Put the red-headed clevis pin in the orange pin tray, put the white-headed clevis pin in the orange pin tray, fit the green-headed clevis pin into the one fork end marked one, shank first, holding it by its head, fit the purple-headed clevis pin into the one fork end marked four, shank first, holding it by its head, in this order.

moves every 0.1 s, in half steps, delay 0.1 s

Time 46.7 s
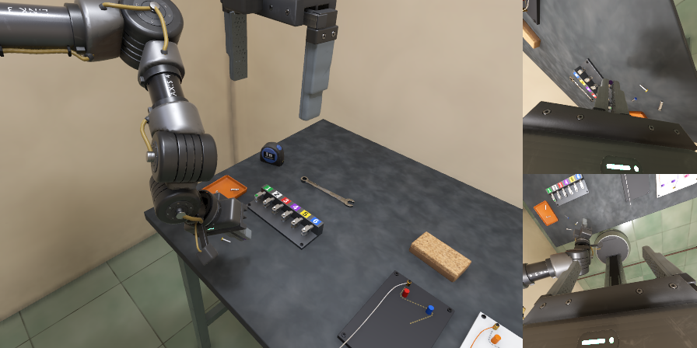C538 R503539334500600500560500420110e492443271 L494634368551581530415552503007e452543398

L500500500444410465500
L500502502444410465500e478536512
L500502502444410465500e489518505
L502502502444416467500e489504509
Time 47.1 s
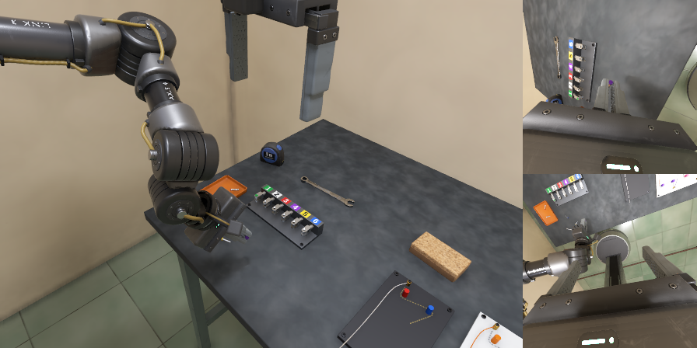C538 R504539334500600500560500420110e492443271 L494635368551580531452556433007e448550401

L512502514453446472500
L527504529467478476500
L542504553473494475500e399512585
L550504567473498475500e400508577
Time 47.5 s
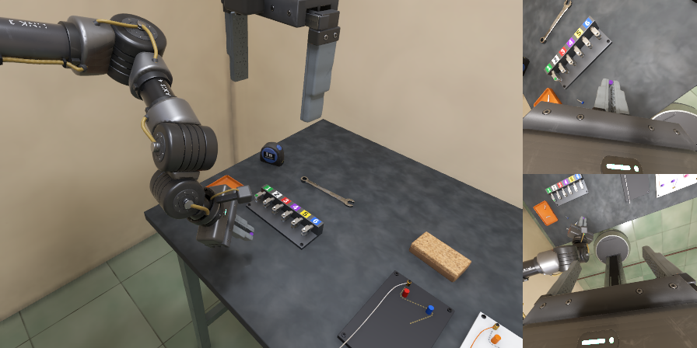C538 R504539334500600500560500420110e492443271 L498635372557579524489537408007e436551413

L557502575471500474500e414502560
L560500572471500474500e435502540
L553502563473502477500e451514524
L544506554473502477500e460522515
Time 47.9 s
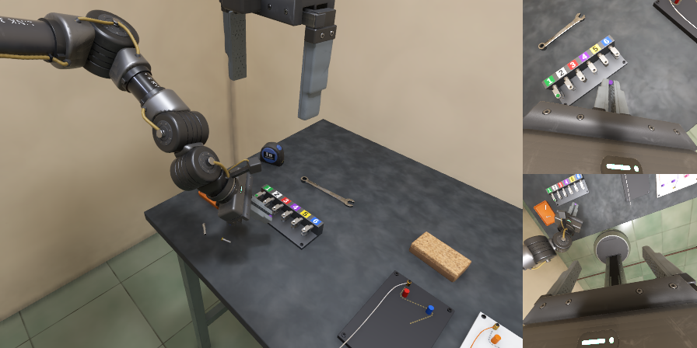C538 R503539334500600500560500420110e492443271 L510636387569572510496518402007e422553421

L531512540474502479500
L521514527478502483500
L510512513
L504508502496500498500
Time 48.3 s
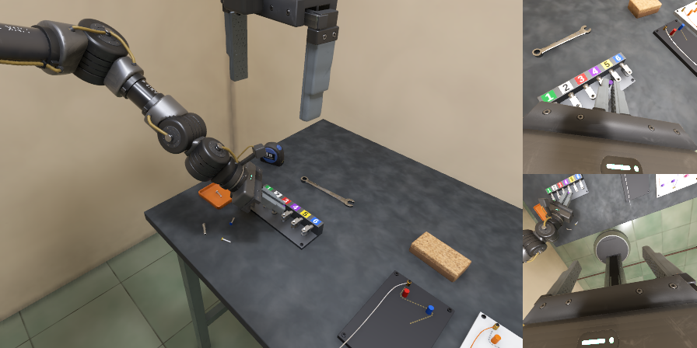C538 R503539334500600500560500420110e492443271 L516639395578563498496501400007e417558422

L502506498
hold
hold
L498502500
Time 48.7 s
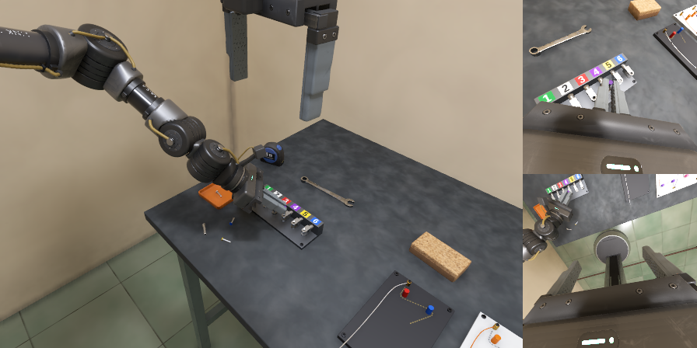C538 R504539334500600500560500420110e492443271 L516640395578563498496501400007e417559422

hold
hold
hold
hold
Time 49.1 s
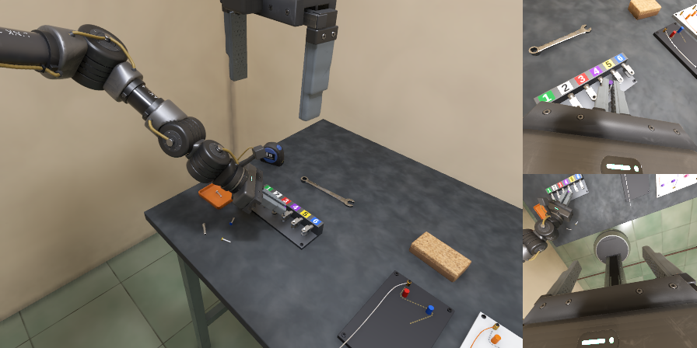C538 R503539334500600500560500420110e492443271 L516640395578563498496501400007e417559422

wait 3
L500500500
L500502500
L498504500
L498506500
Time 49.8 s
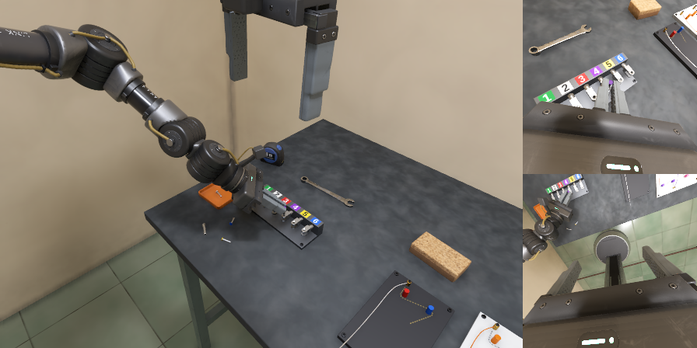C538 R503539334500600500560500420110e492443271 L516641395578563498496501400007e417559422

L500506500
L500506500
L500504500
hold
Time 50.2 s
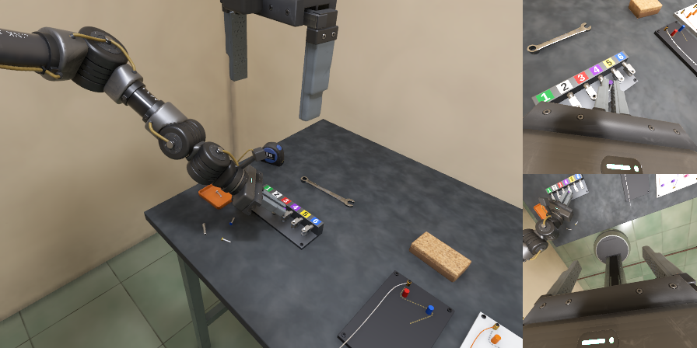C538 R503539334500600500560500420110e492443271 L516642395578563498496501400007e417560421

hold
L500502500
L500506500
L500508500
L500508500500500502500
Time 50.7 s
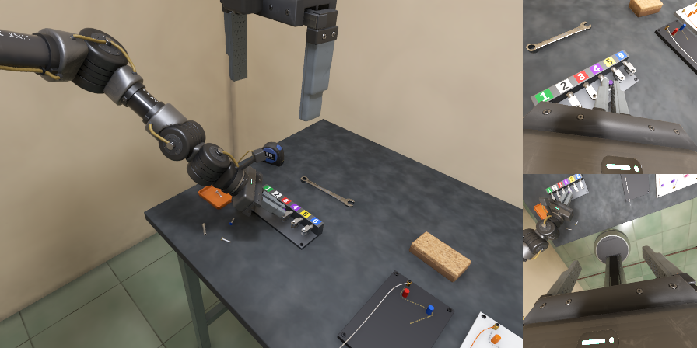C538 R503539334500600500560500420110e492443271 L516643395578563498496501400007e417561421

L500508500500500514500
L498508500503500529500
L498504500501500538500
L498504500501500540500e563450481
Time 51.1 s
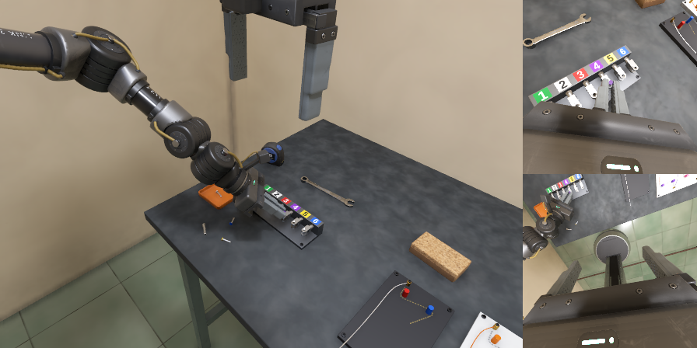C538 R503539334500600500560500420110e492443271 L516645395569572498496501400007e423556419

L498504500501500540500
L498502500503500539500
L498502500503500539500
L498500500501500540500
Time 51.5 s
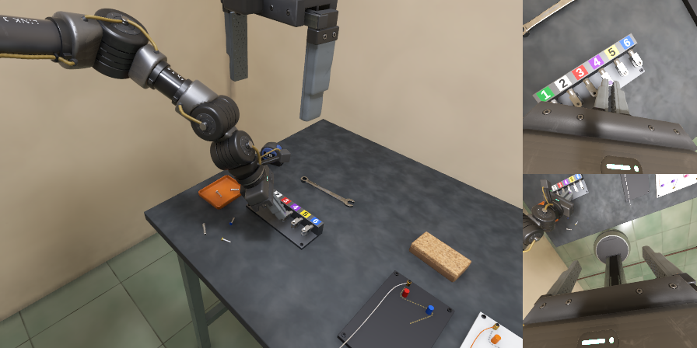C538 R503539334500600500560500420110e492443271 L516645395546589499496501400007e437548413

L498500500501500540500
L498500500503500541500
L498502502503500539500
L498500500502500536500
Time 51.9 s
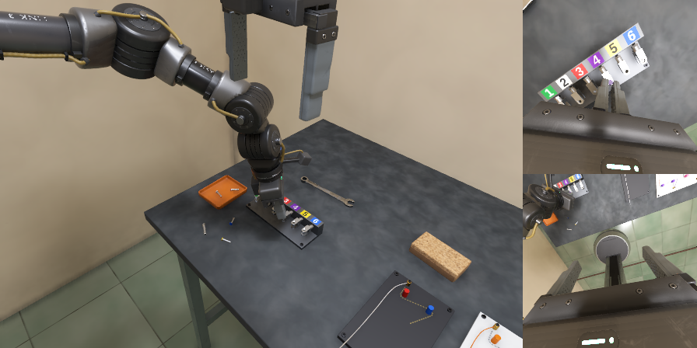C538 R504539334500600500560500420110e492443271 L515646395519598500495500400007e451546398

L500500500501498522500
hold
L500502500502500500500
L500502500500502498510
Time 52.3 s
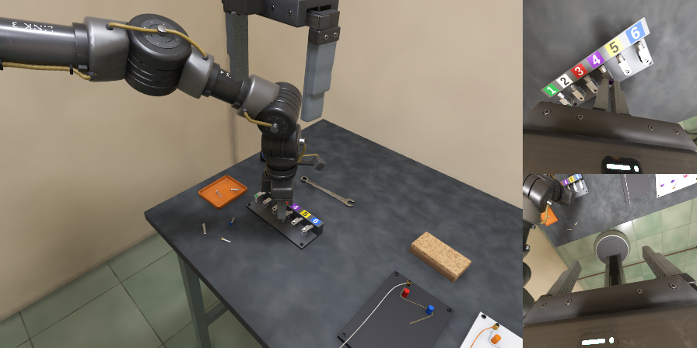C538 R504539334500600500560500420110e492443271 L515646395505600500496501400007e458547388

L500502500500500500507
hold
L500500500500500500500
hold
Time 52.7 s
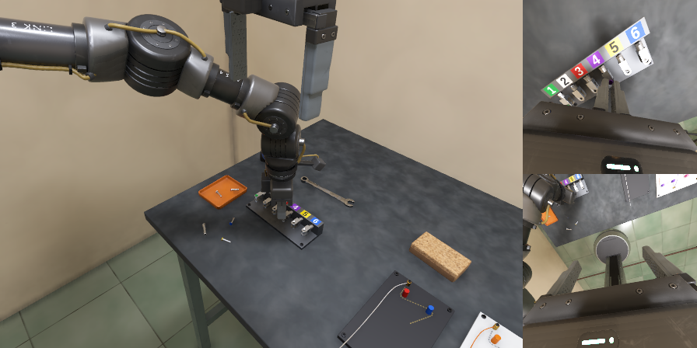C538 R503539334500600500560500420110e492443271 L515646395505600501496501400007e457547389

hold
hold
hold
hold
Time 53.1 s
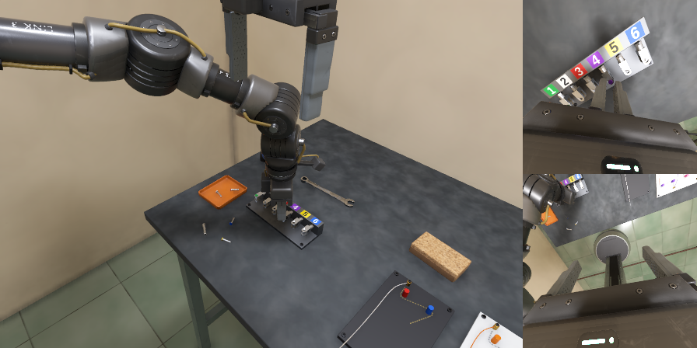C538 R503539334500600500560500420110e492443271 L515646395506600500496501400014e457547389

L498476500500500500526
L495448495
L485420488e484430548
L477410477e476428551
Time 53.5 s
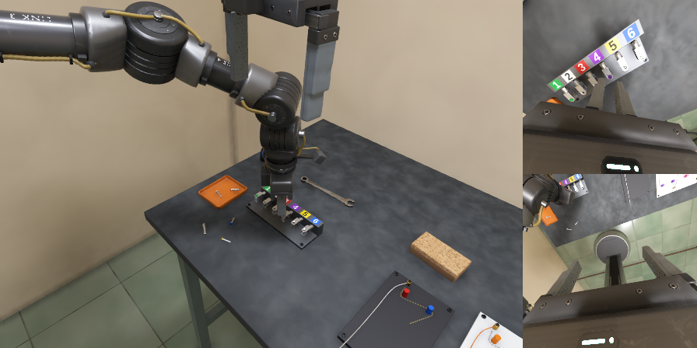C538 R504539334500600500560500420110e492443271 L514636394506600500496501400034e455539395

L469420470e472438545
L468440466
L479468477
hold
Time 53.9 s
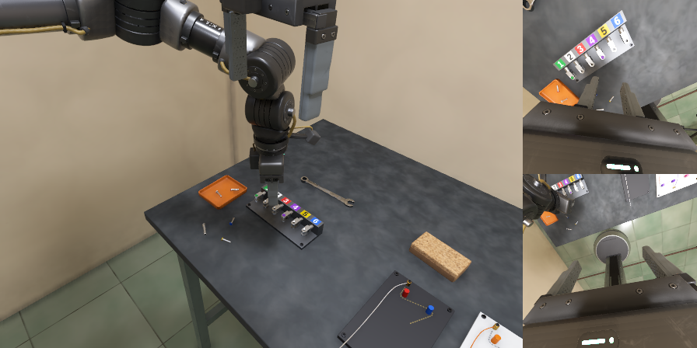C538 R503539334500600500560500420110e492443271 L508623388506600501496501400040e451529402

hold
L500500500
hold
hold
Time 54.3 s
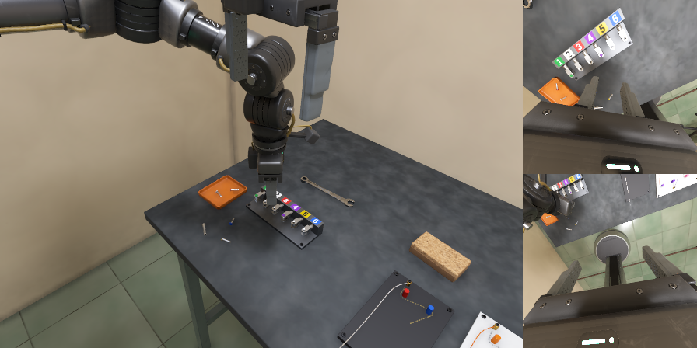C538 R504539334500600500560500420110e492443271 L508623388506600500496501400040e451529402

hold
hold
hold
hold
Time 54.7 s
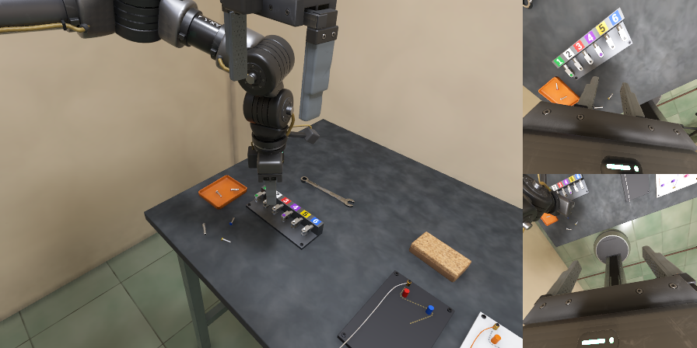C538 R503539334500600500560500420110e492443271 L508623388506600500496501400040e451529402

hold
hold
hold
hold
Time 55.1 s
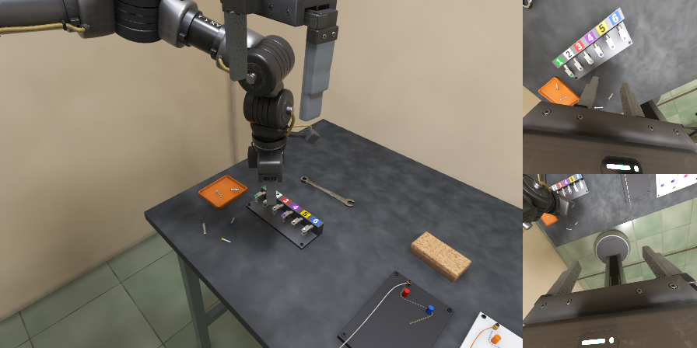C538 R503539334500600500560500420110e492443271 L508623388506600500496501400040e451529402

done
